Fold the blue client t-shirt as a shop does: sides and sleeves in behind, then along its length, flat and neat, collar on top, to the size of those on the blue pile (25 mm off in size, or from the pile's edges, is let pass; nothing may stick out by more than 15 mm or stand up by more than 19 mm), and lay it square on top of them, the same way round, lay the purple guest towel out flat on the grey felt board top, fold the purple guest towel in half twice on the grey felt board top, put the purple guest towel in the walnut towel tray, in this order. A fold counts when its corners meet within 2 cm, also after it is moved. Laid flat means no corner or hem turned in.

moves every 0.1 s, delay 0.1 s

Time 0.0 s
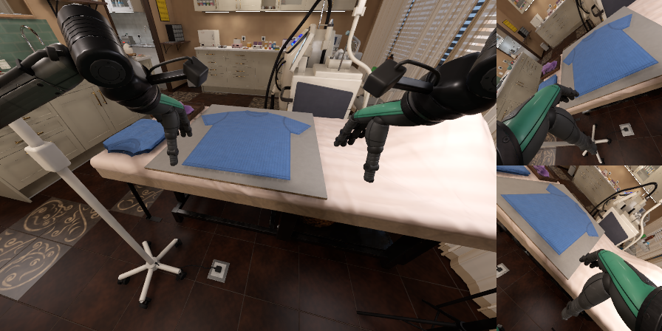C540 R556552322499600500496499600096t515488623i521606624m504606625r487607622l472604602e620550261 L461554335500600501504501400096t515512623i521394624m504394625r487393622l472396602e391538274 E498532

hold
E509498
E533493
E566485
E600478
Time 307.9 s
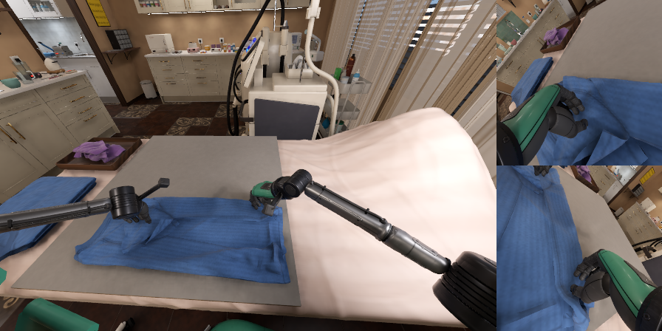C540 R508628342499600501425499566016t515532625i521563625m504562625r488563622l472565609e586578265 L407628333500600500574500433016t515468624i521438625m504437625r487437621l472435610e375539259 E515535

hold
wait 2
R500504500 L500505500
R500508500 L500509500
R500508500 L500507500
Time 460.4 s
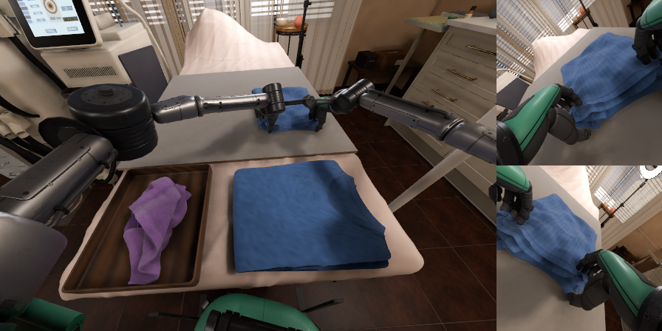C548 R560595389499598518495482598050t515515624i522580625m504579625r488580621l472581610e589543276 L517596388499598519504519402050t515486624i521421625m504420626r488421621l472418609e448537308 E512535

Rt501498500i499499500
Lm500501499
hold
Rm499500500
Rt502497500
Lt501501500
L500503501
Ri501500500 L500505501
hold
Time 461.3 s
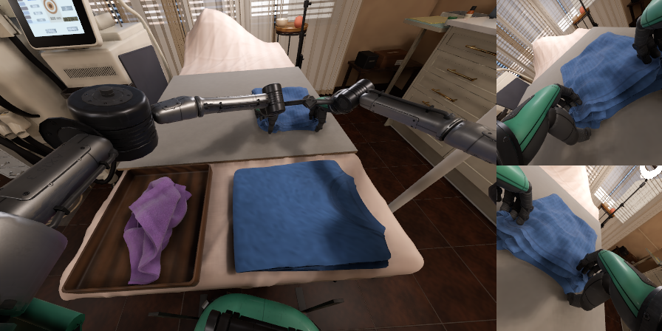C548 R560595389499598519495481598049t515515624i521579625m504579625r488580621l472581610e589543276 L517596389499598519504519402050t515486624i521421625m504421625r488421621l472418609e448537308 E512535

R500504500
Rm501500500
hold
hold
Rt502496501i499500500
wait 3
Lm499501501
Lt502500501
Rt501496500m499500500
Rt500501500i500499500m500499500r500495500l500496500 Lt501497500i500502500m501501499r500504500l500504500
R500505501t500507499i500496500m500498500r500494500l500495500 L500505502t501493499i500504500m501503499r500506500l500506500
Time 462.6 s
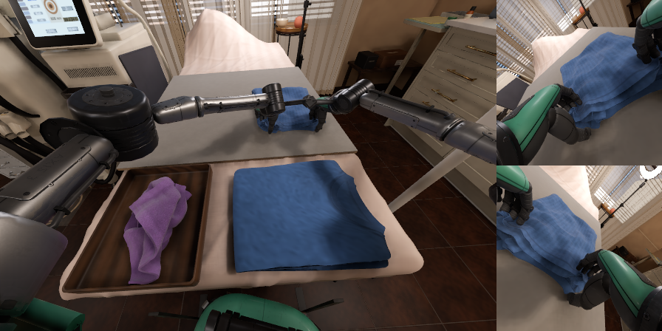C548 R560595389499598519495481598050t515515625i521579625m504580625r488580621l472581610e589543276 L517596389499598519504519402049t515485625i521421625m503421626r488421621l472419609e448537308 E512535

R500505502t501514498i500493499m500496499 Lt501488498i500506499m501504499
R500505503t501518497i500491499m500495499r500497500l500497500 L500505503t501483497i500508499m500505499r500504500l500503500
Rt501515497i500491499m500494499r500497500l500496500 Lt501488498m500505499r500503500l500503500
R500502501t500507499m500495500r500496500l500495500 L500502502i500505500m500505500r500504500l500504500
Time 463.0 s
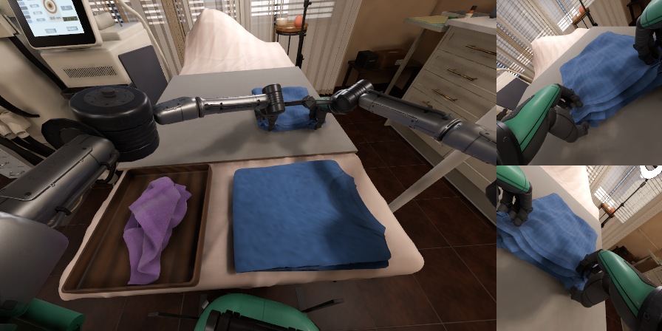C548 R560596389499598519495481598030t516529623i521573625m504576624r488573621l472576609e589543276 L516597389499598519504519402030t516472622i521428625m504425624r488427621l472425609e448537308 E512535

R500502501t500501500m500496500r500495500l500495500 Lt500500501r500504500l500505500
Rt500497501i500497500m500497500r500495500l500496500 L500502501t500502501m500504500r500504500
R500503501t500497501i500498500r500498500 L500503501t500503501i500501500m500503500r500502500
R500503501t500495501i500500501m500499500r500502500l500501500 L500503501t499504501i500498500m500501500r500499500l500499500
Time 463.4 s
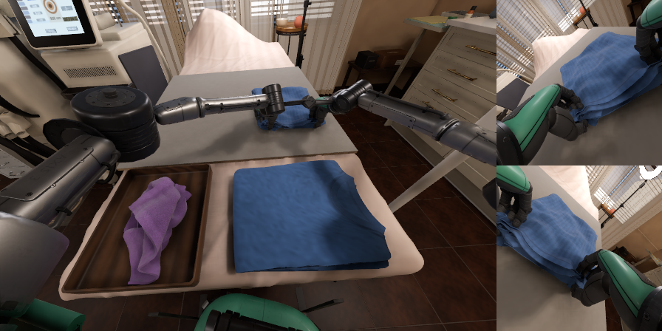C548 R560596390499598519495481598025t516530623i521570625m504572625r488568621l472570610e588544276 L516597390499598520504520402026t516471623i521431625m504428625r488432622l472430609e448537308 E512535

R500503501t499494502i500501501m500499501r500503500l501503500 L500503501t499505501r500497500l500497500e502498500
R500503501t499493502r500503500l501504500 L500503501t499505501i500498501m500501501r500497500
R500504502t500499501i500499500m500501501r500499500l500499500 L500503502t500502501i500498501m500499501r500501500l501501500
Rt500505499i500496499m500499499r500494500l500494500 Lt500496500i500502500m500501500r500503500l501503500
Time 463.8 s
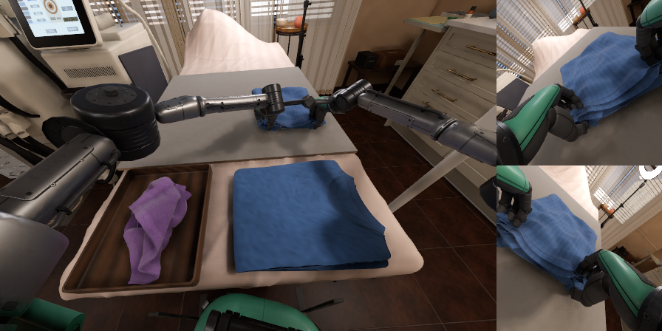C548 R560596390499598519495481598030t515525624i521569625m504571625r488571621l473573610e588544277 L516597390499598520504520402030t515474624i521429625m504428625r488429622l472427609e449537308 E512535

R500505502t500509498i500495499m500498499 L500504502t501489498i500506499m500502500r500504500l500504500
R500505502500500500500 L500504503t501484496i500509498m500504499
R500504502t500507498i500496499 Lr500503500l500502500
Rt500505499 Lt500494498i500504499m500503500r500503500l500502500
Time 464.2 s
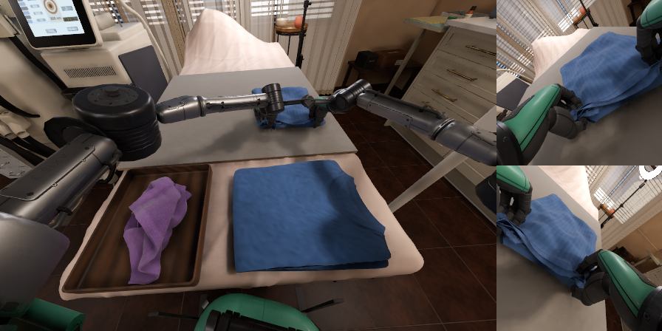C548 R560596391499598520495480598022t515531623i520567625m504569624r488565621l473567610e587544277 L516597391499598520504520402016t516464622i521435624m504431624r488433621l472432609e449537308 E512535

Rt500502500i500498500 Lt500501500i500501500m500502500l500502500
Rt500501500 Lt499503502i500499501m500501501l500502500
Rt500499500m500500501r500499500l500499500 Lt499504502
Ri500499500 Lt499503501i500499500r500502500
Rt500499500 Li500499500m500502500l500502500
Rt500499500i501500500 Lt500502500r500502500
hold
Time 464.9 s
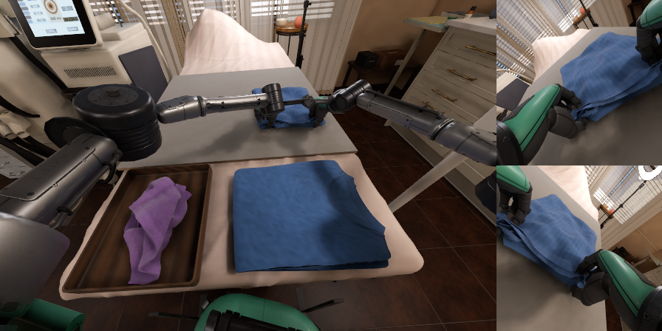C548 R560596391499598520495480598022t515530623i520566625m504569625r488564621l473566610e587544277 L516597391499598520504520402019t515467623i521435625m504432625r488436622l472435609e450537308 E512535

Rt500499500 Lt500502501m500501501
hold
Rt500504500i500498500 Ll500499500
Rt500509499i500495500m500499500 Lt500502500i500499501m500501500r500498500l500497500
Rt501511498i500494499m500498500 Lt500504500i500498501r500496500l500495500
Rm500497500r500498500l500499500 L500504501t500502500i500499500r500497500l500497500
Rt500505499r500497500l500498500 Li500501500m500503500
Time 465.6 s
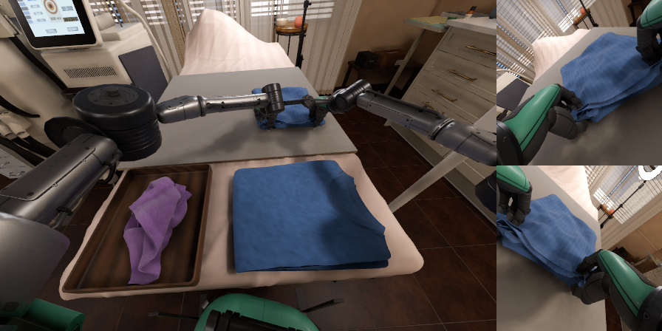C548 R560596391499598520495480598018t516534623i521565625m504568625r488564621l473566610e587544277 L516597391499598520504520402023t515471624i521434625m504432625r488435622l472433609e450537308 E512535

R500504501t500501500i500496500l500498500 Lt500498500m500500501r500503500l500503500
Rt499499500i500497500m500499500l500498500 Lt500494499i500503500m500501500r500504500l500504500
Ri500498500r500499500 Lt501489498i500505499m500502500l500504500
Rm500499500r500499500l500498500 Lt500489497i500505498m500503499r500502500
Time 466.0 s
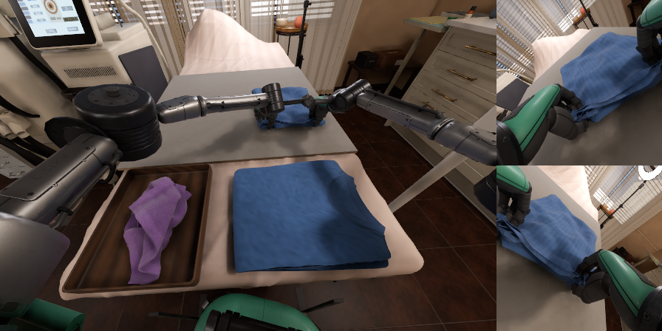C548 R560596391499598520495480598016t516534623i521564625m504567625r488561622l472563610e586544277 L516597391499598520504520402022t516471624i521435625m504432625r488436622l472434609e450537308 E512535

Rt499500500l500499500 Lt500489497i500507498m500504499r500502500l500502500
R500505500t499497501i500499500r500503500l500503500 Lt500491497r500502500
Rt500498501m500501500r500501500l500502500 Lt501490496i500506498m500505499
Rt500505499i500496499m500498500r500499500l500499500 L500504501t501490496
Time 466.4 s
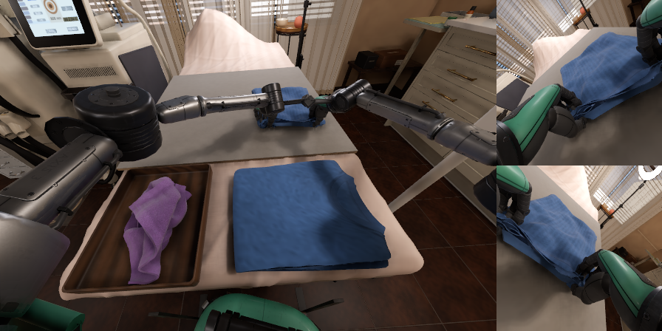C548 R560596392499598520495480598018t515532624i521564625m504566625r488561622l472563610e586544277 L516597391499598520504520402013t516464623i521439624m504433625r488438622l472437609e450537308 E512535

R500505501t501513496i500493498m500496499
Rt501515496i500491498r500498500 Lt500491497
Rt501511497i500492498
Rm500497499r500498500l500499500
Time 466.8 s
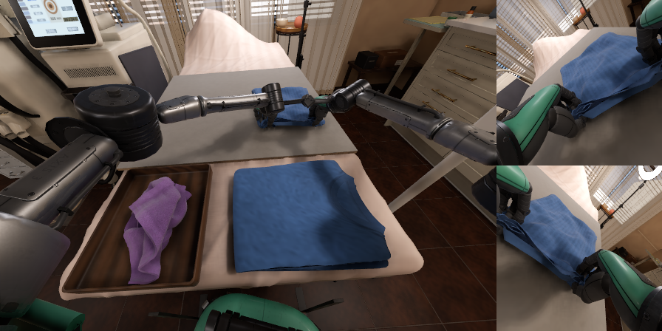C548 R560596392499598520495480598012t516537623i521562625m504565625r488560622l472562610e586544278 L516597392499598520504520402011t516462622i521439624m504433624r488439622l472437609e450537308 E512535

Rt501509497i499492498m500496499l500498500 Lr500501500
hold
Rt501511496i500491497m500496499r500499500
Ri500490497r500499500
R501506501t501511496 L500504501
Rr500499500
Rl500499500
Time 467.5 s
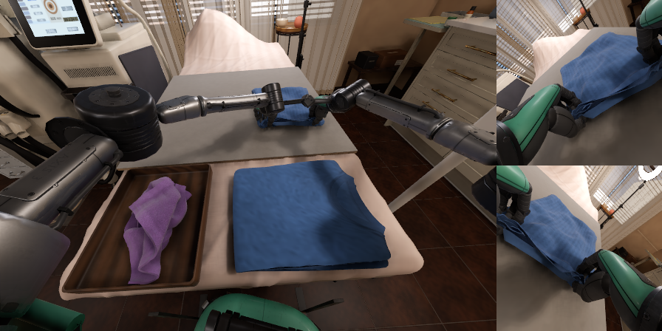C548 R560596392499598520495480598008t516539623i521561625m504563624r488558622l472560610e586544278 L516597392499598520504520402010t516462622i521439624m504434624r487439622l472437609e450537308 E512535

hold
R500506501
hold
Rm500497499r500499500 L500505501
R501506501t501512496
L500504501
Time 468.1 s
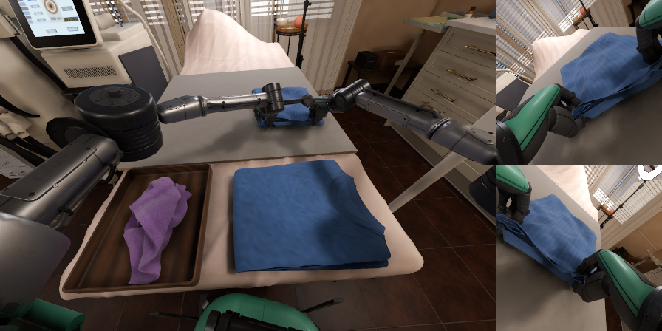C548 R560596392499598520495480598008t516538623i521560625m504562624r488557622l472559610e585544278 L516597392499598520504520402010t516462622i521439624m504434624r488439622l472437609e450537308 E512535

R500506501
hold
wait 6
R500503501 L500502501
R500499501 L500498502
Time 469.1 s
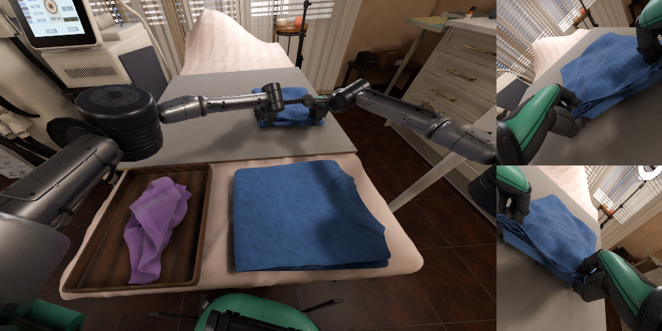C548 R560596392499598520495480598007t516538623i521560625m504562624r488557622l472559610e585544278 L516597392499598520504520402010t516462622i521439624m504434624r488439622l472437609e450537308 E512535

R500494501 L500492502
R501488502 L499487502i499506499r500501499l500501500
R500482502499500500500m500497500r500499500l500499500 L499482502499500500500
R499478502i500491497 L499479502t500492498m500503500r500501500
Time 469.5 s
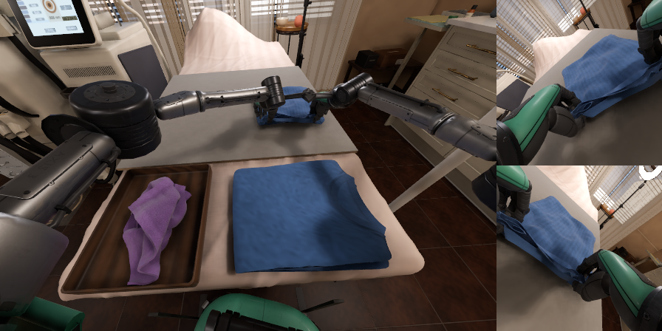C549 R560592392499598519495481598005t516540623i521560625m504561624r488557622l472559610e585543278 L516593392499598519504519402007t516460622i521439624m504436624r488440622l472438609e449536308 E512535

R499477503498500500500t501511496e494486504 L500477503498500500500i500507498r500501500l500501500
R500478505 L500478503t501492497m500503499r500502500
R501478505498500500500r500499500 L500479504498500500500t501491497i500508498m500504499r500502500l500502500
R500479505498500500500i499491497 L500479505498500500500r500502500
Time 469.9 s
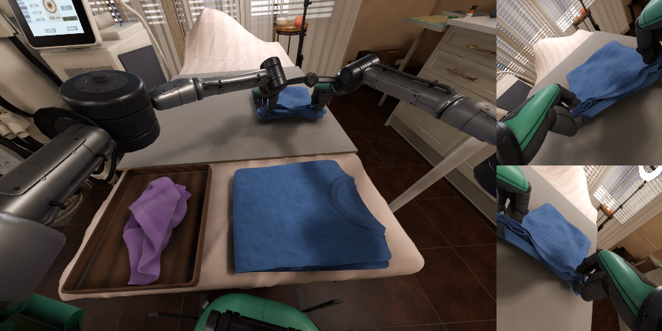C548 R560583394499599517495483598005t516540623i521560625m504560625r488556622l472558610e583538279 L516584393499599517504517402006t516460622i521439625m504437625r488441622l472439609e450532308 E512535

R500480505l500499500 L500480504e505489499
R500484504499500499500 L500483503499500500500t501490497i500509498m500504499l500501500
R501487503499501500500m500497499 L500487503i500509497r500501500
R500491502 L500492502499500499500t501489496r500502500l500501500
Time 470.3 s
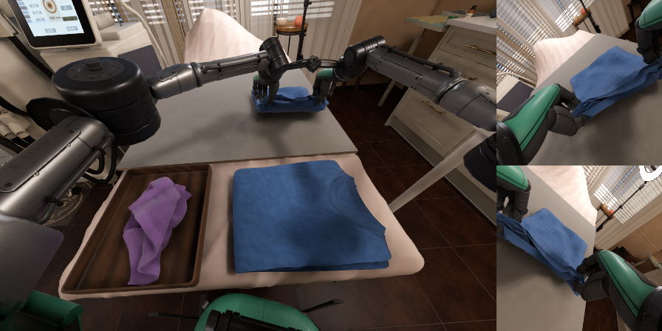C548 R560575396499599514495485599005t516540623i521560625m504560625r488555622l472557610e578534281 L516576395499599515504515401006t516460623i521440625m504438625r487442622l472441609e452528308 E512535

R500496501 L500495501i499510497m500504499l500502500
Rt501512496
Ri499490497
Lt500488496m501504499r500501500
Rr500499500
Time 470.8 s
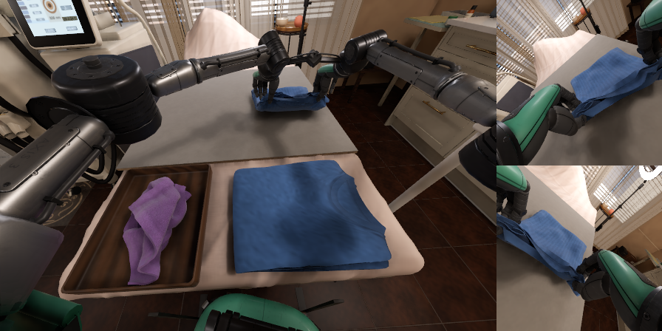C548 R560574396499599514496486599005t516540623i520559625m504560625r488555622l472557609e577533282 L516574395500599514504514401006t516460623i521440626m504439625r487444622l472443609e452528308 E512535

Rm501497499 Lm500505498r500502500
Rl500499500 Lt501487495i500510496m500505498l501501500
R500499499 Li500511496
R500495499t501513495 L500496499
R500490500 L500490499
R500484499 L500482498
R500478498 L499476497
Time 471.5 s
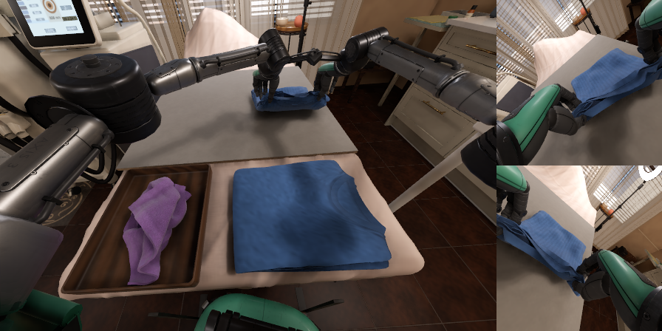C549 R560572396499599514496486599004t516540623i520559625m504560625r488555622l472556609e577533282 L516573395500599514504514401005t517460623i522441626m504439625r487445622l473444609e452527307 E512535

R501472497 L500471496
R500469496 L500468494
R500467495 L500466493
R500468494 L500466492e500482498
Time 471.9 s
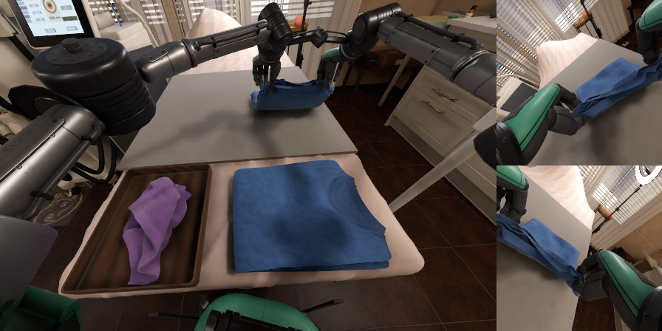C548 R560562395499599514496486599004t516540623i520559625m504560625r488555622l472556609e577528282 L516562394500599514504514401005t517460623i522441626m504439625r487445622l473444609e452523307 E512535

R501467493 L501467490e498480496
R501468490 L501468487e497483497
R501470486 L501469484
R501471482e517485491 L501470482
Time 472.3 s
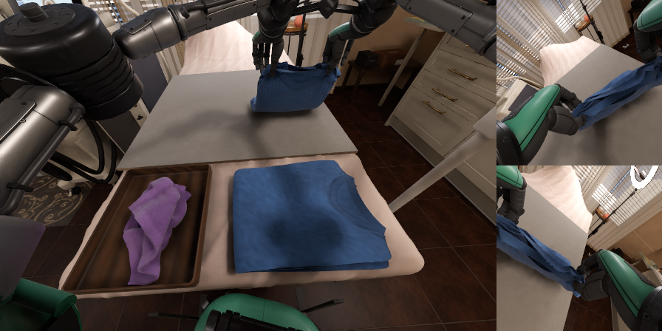C548 R560548392499599514496486599004t516540623i520559625m504560625r488555622l472556609e579522280 L516548390500599514504514401005t517460623i522441626m504439625r487445622l473444609e450515306 E512535

R501472480e519485489 L500472480
R501473478 L500473478
R501478479499500500500 L501478479
R501478482 L501479482
